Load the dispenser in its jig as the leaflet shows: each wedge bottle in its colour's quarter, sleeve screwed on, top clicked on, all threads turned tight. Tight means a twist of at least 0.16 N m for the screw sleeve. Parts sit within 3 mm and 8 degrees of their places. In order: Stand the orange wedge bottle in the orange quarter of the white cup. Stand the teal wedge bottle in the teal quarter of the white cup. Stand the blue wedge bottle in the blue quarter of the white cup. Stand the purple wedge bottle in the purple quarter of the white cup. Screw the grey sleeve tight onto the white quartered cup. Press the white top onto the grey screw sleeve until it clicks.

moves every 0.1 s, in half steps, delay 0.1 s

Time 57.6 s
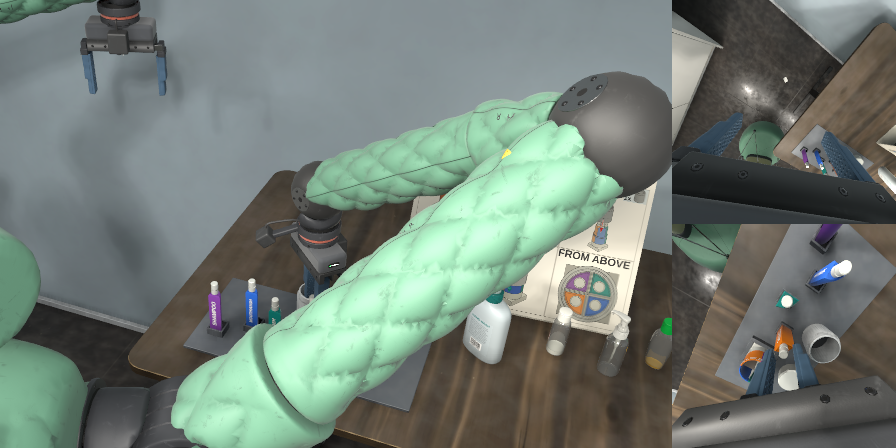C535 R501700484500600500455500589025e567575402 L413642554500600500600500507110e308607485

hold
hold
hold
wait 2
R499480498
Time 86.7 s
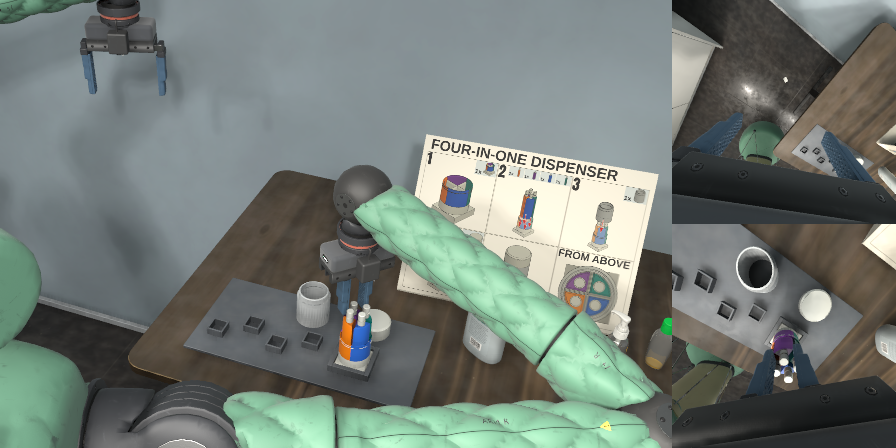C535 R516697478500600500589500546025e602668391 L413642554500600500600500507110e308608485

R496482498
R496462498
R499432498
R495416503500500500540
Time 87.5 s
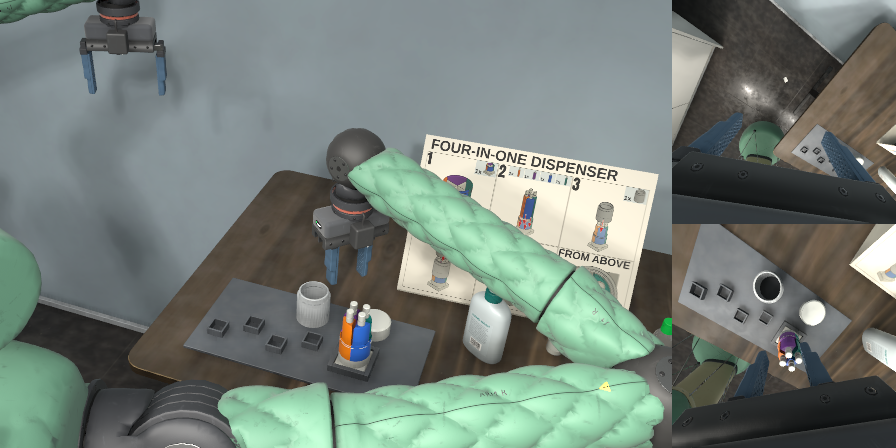C535 R513685483500600500589500546044e601653399 L412642553500600500600500507110e308608485

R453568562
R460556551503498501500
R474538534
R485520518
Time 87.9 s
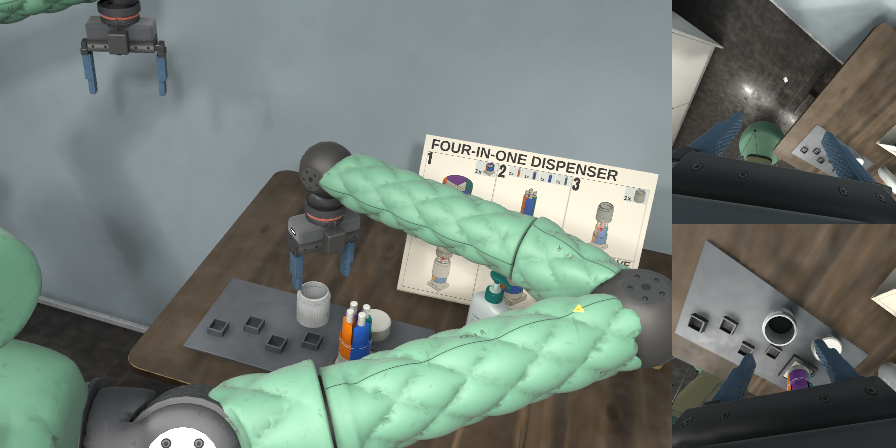C535 R502700499500600499588500548082e595639415 L413642554500600500600500507110e308607485

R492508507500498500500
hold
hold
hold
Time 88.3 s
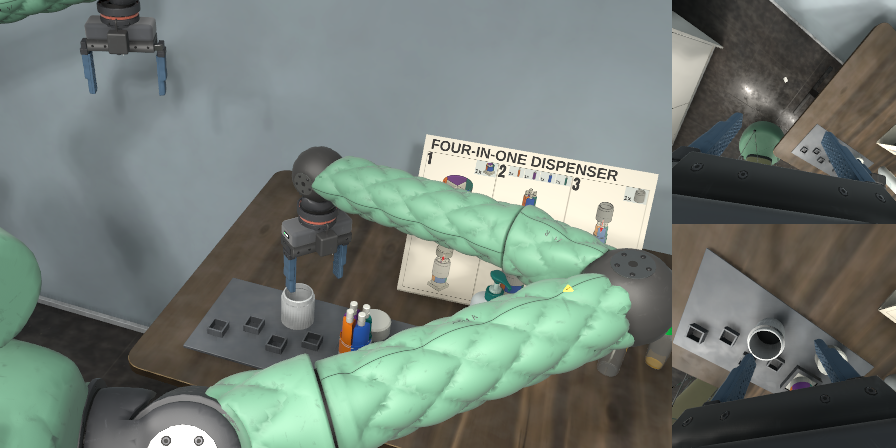C535 R500703502500600499587500549082e594636418 L413642554500600500600500507110e308607484

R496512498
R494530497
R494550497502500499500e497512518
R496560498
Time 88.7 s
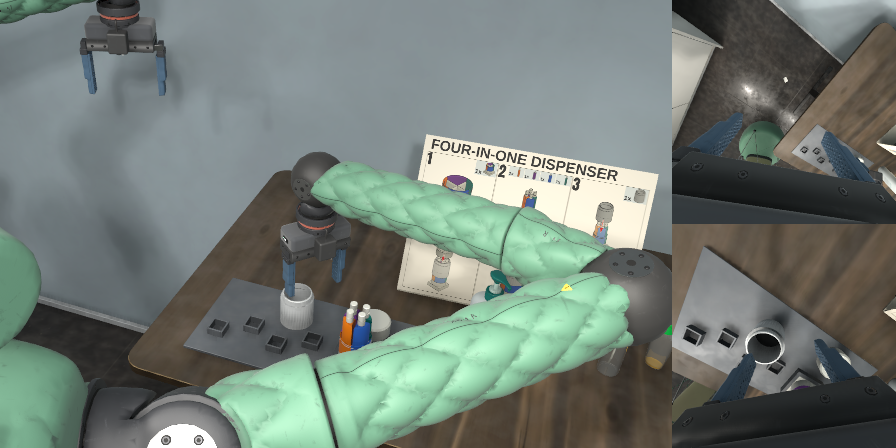C535 R499707502500600499587500549082e593637419 L412642554500600500600500507110e308607484

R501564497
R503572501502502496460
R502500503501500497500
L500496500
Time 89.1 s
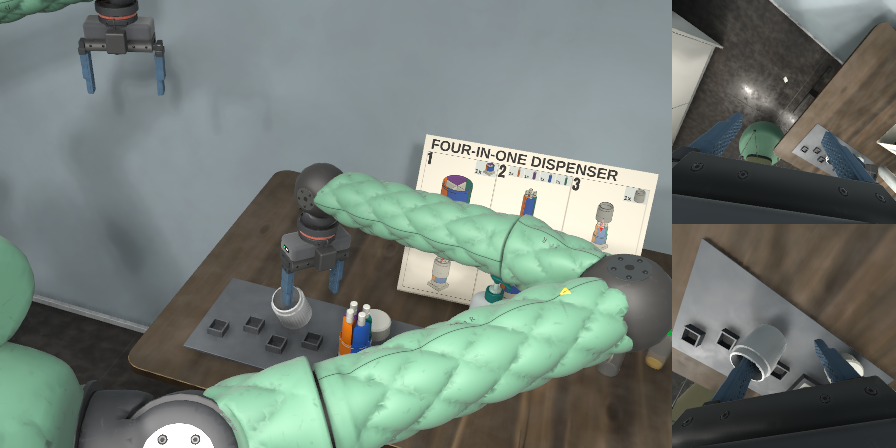C535 R498711501495600497587506550082e594640420 L412642553500600500600500507110e308608485

R494462494505500497520
hold
hold
R501498502
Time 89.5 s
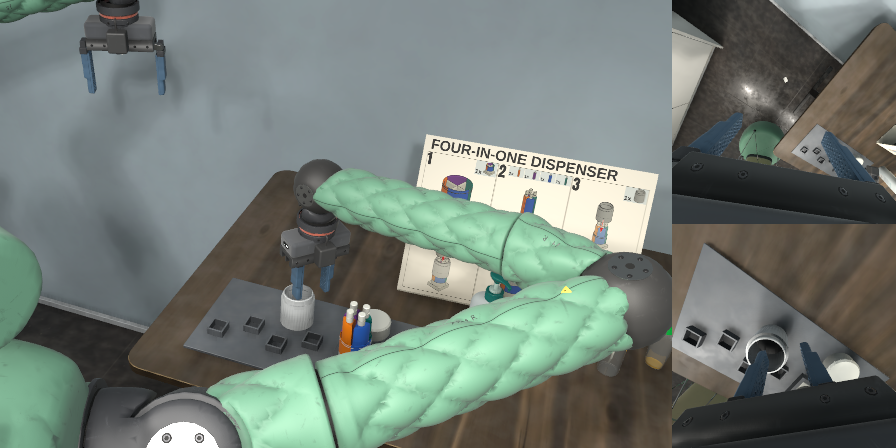C535 R498710501496600498587504550044e594638419 L412642553500600500600500507110e308607484

hold
hold
hold
R498476497
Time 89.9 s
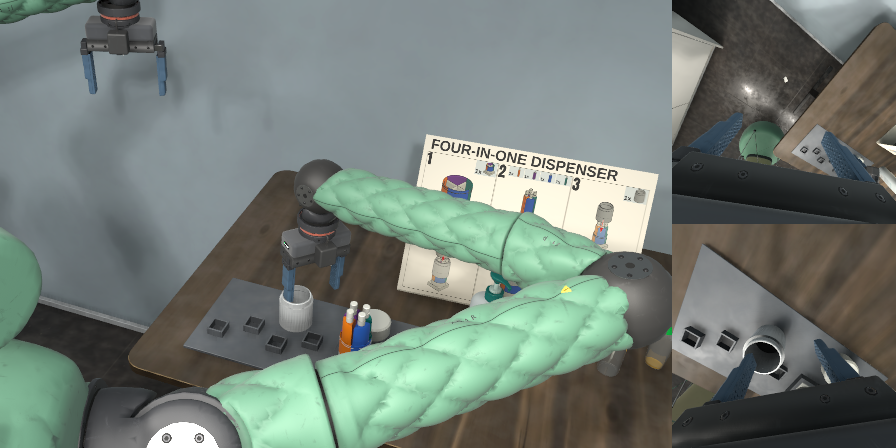C535 R499710502497600498587504550081e594638419 L413642554500600500600500507110e308607484

R495460496502498499500
R479462487502492496500
R465474479501486495500
R463486480501484495500 L497498499
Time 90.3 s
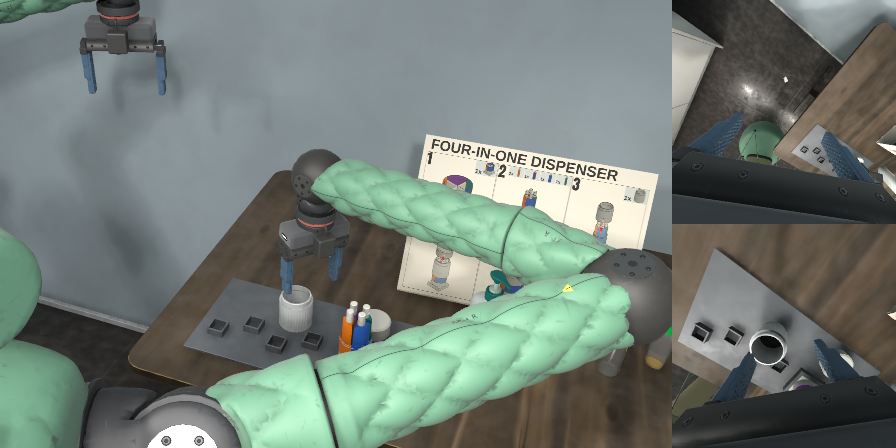C535 R498705501497600499586503551081e593635419 L413642553500600500600500507110e308607484

R473500486502488496500e489490525
R488504491
R497500495
hold
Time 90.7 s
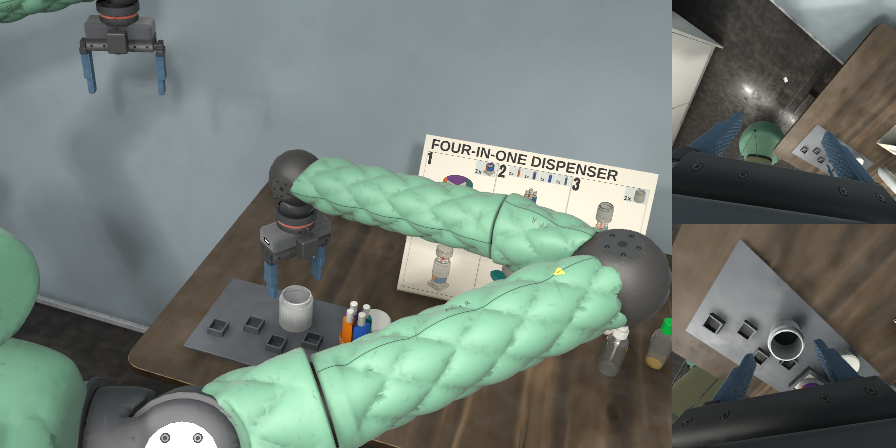C535 R491703498501600501581499559081e591632422 L412642554500600500600500507110e308607485

hold
R500512500
R503530501498500501500
R503550501
